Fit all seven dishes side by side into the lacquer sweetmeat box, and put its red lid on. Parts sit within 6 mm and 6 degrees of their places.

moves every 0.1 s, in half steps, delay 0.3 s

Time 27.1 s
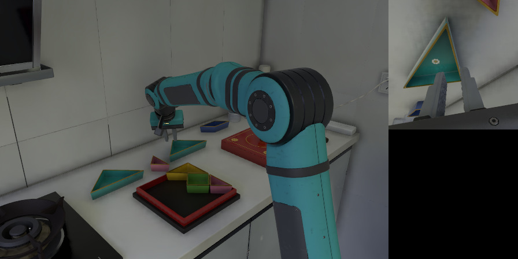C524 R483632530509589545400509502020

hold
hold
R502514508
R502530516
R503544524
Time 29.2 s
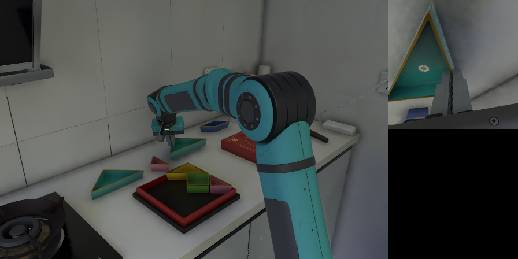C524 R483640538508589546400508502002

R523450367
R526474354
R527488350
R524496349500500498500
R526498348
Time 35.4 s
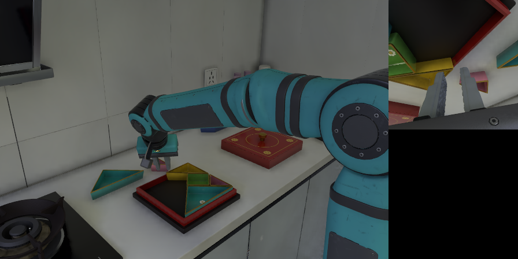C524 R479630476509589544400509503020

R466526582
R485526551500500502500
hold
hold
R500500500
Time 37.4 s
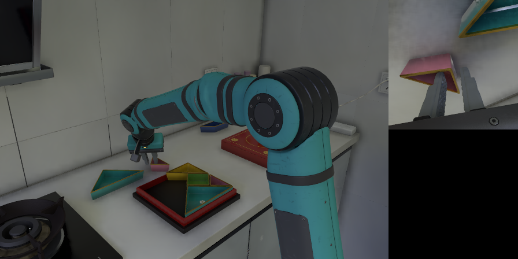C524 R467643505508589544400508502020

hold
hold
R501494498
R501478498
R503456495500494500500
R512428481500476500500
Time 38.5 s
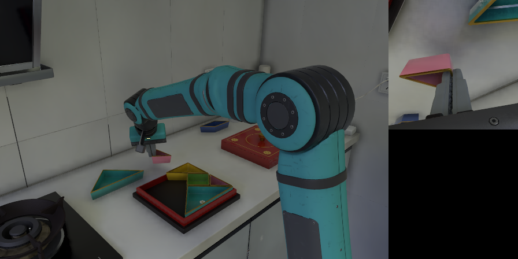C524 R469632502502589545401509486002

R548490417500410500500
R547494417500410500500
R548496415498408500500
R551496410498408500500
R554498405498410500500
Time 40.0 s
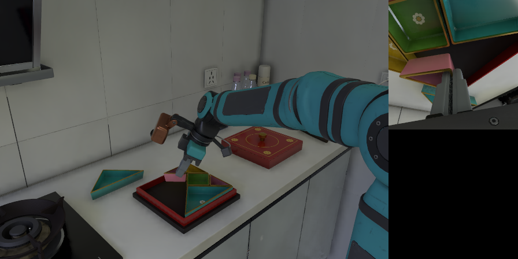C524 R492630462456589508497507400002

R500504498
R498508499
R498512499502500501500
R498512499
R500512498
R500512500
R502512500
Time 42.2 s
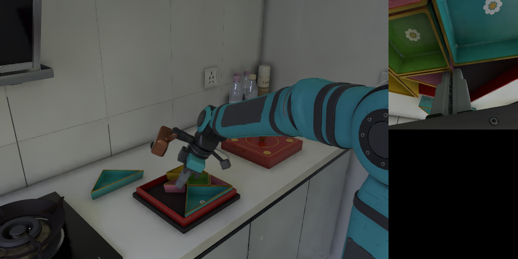C524 R492639462456589509497509400002

hold
R505490497
R514472497
R528446496
R545414500
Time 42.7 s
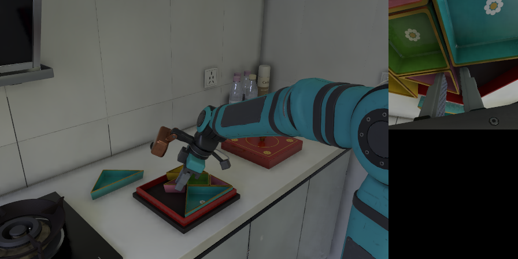C524 R491640462455589508498508400020

R560392513
R572380535
R577386564
R577402593
R572424617
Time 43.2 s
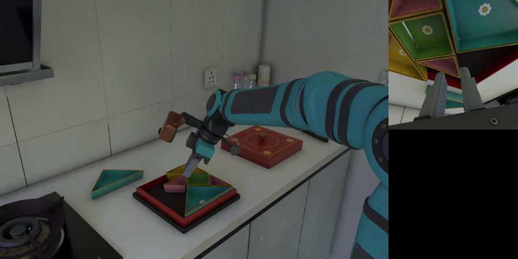C524 R499626463455589509498509400020

R566448635498500500500
R559466647
R554480654
R549490657
R546496656
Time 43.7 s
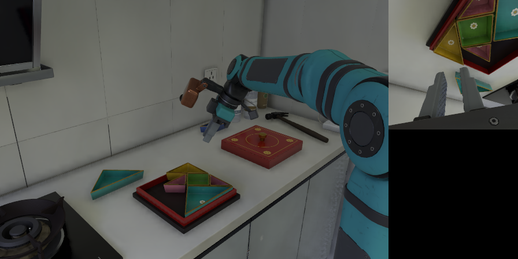C524 R513608484455589508498508400020

R544498656
R544500656502500501500
R542500656
R542500656
R542500656
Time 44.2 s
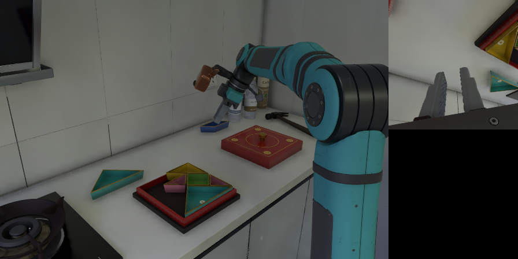C524 R523607516455589507498507400020

R541506657
R536514656500500502500
R526526654
R514544649
R500568640
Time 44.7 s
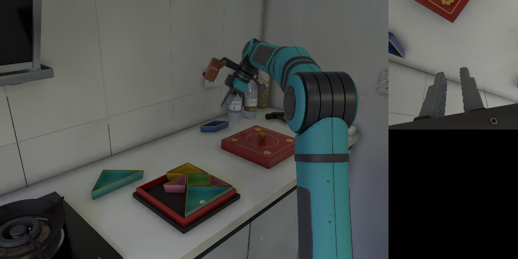C524 R532608549454589507498508400020

R482588619
R464604591
R454604560
R456588531
R466564514
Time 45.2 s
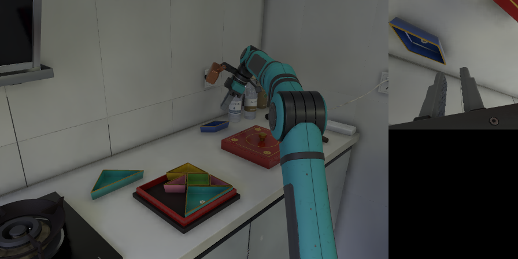C524 R533620578454588507499507400020

R480534503
hold
hold
hold
hold
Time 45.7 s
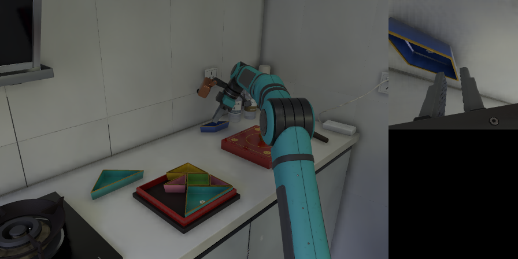C524 R526635584454588507498508400020

hold
hold
R497496497
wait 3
R492512500500502500500
R486528501
R478542501
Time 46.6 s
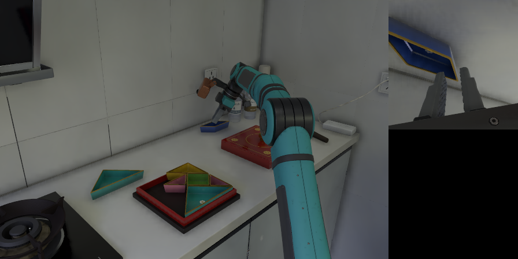C524 R526635584453588507498508400020

R478542501
R484528500
hold
hold
hold
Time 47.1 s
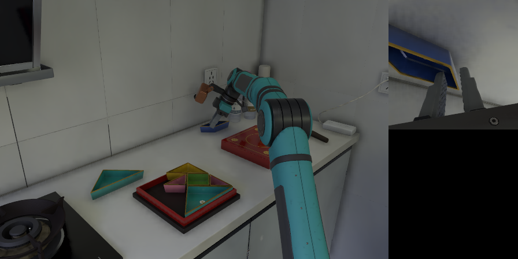C524 R523642585454588508498507400020

R497496497500500502480
hold
hold
hold
R500494498
R500476498
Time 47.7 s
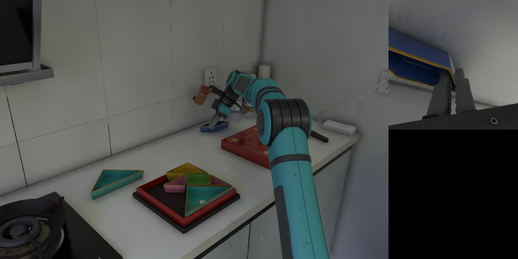C524 R522643585453588508497508400002

R499452494
R493420479
R484398458
R470398425
R457414395
R447444371
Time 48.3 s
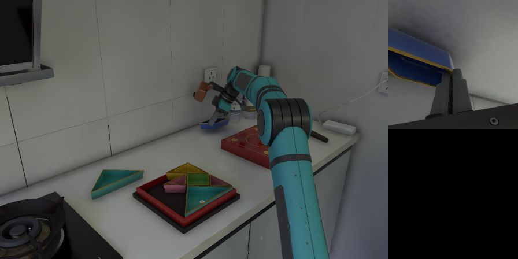C524 R522638584453588508497507400002

R445468359
R443486353
R441494352
R441496352
R441496352
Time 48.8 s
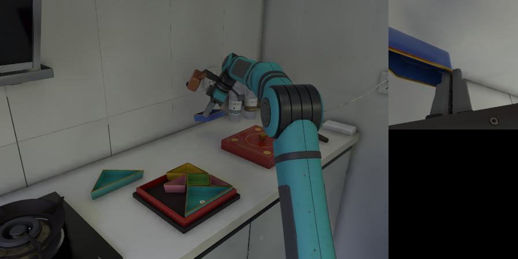C524 R514623564453588508497508400002

R443496351
R441496352
R441496352
R441498352
R443498351500500500500
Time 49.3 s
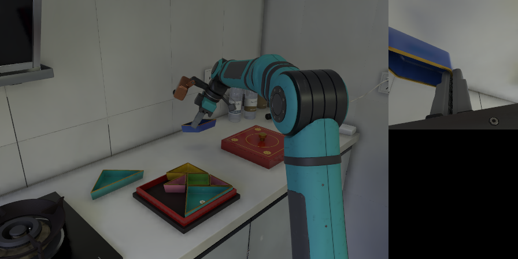C524 R502622534453588508497508400002

R443498351
R443496351
R441496352
R443496351
R443500353
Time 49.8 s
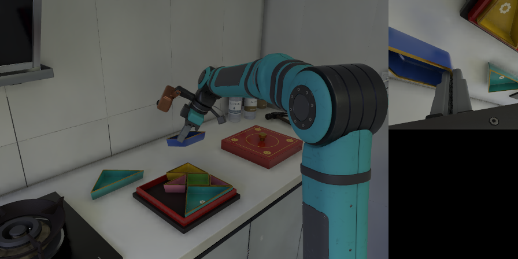C524 R490622504453588508497508400002

R447508362
R453522377500500500500
R466536414
R480544447
R493534477
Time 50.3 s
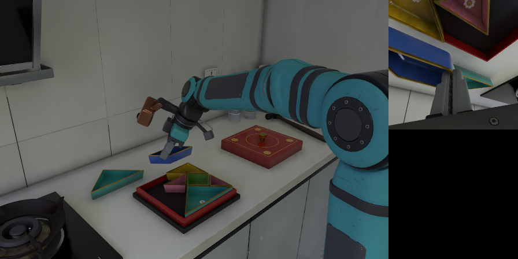C524 R478623474453588509497508400002

hold
hold
hold
hold
hold
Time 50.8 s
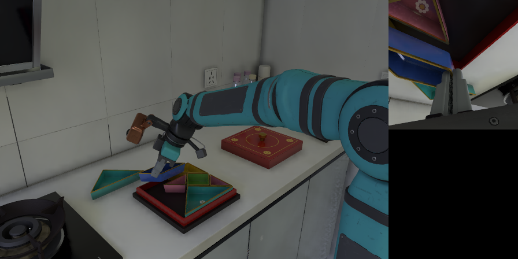C524 R474630462453588508497508400002

hold
R502498500
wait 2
R502500500
R504504499
R504508499
R504510499
R502510500
R502512500
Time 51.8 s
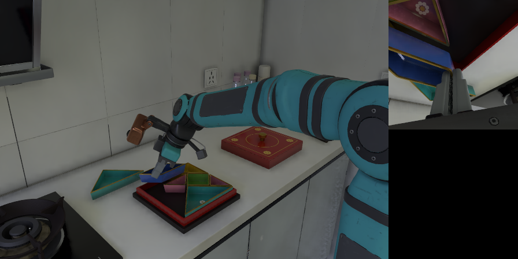C524 R474631462453588508497508400002

R502512500
R502512500
R501510498
R501510498
R501510498
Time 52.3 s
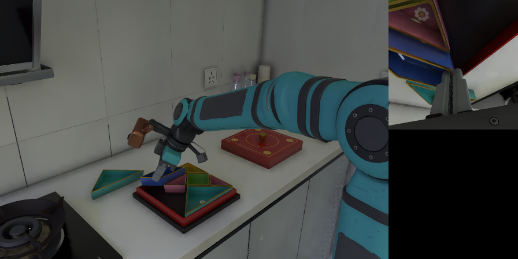C524 R474634462453588508497508400002

R502510500
R502512500
R501512498
R501512498
R501510498
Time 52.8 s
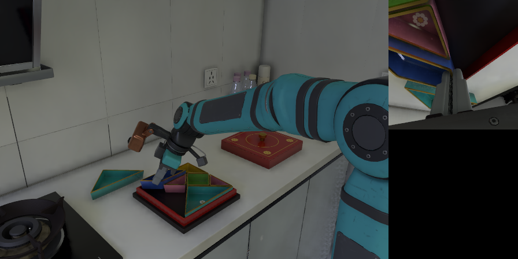C524 R474636462453588508497508400002

R502508500
hold
hold
hold
R500500498500498500518
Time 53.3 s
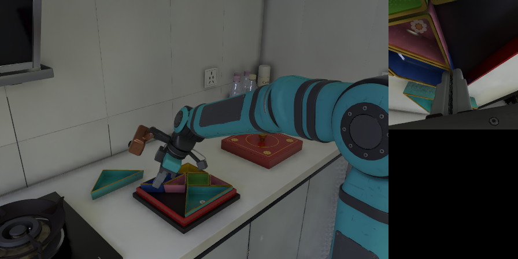C524 R475639462453588508497508400002

hold
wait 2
R506488499
R516470496
R529442493
R541414492
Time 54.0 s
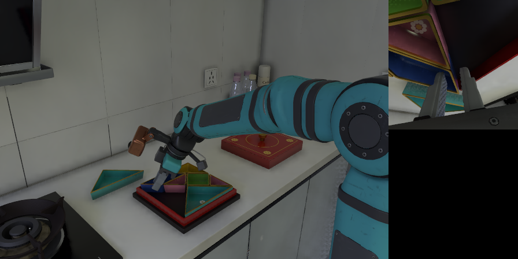C524 R474640462453588508498508400020

R524404507
R481412531500496498500
R433438555501480496500
R400468566502452491500
R392496564502428491500
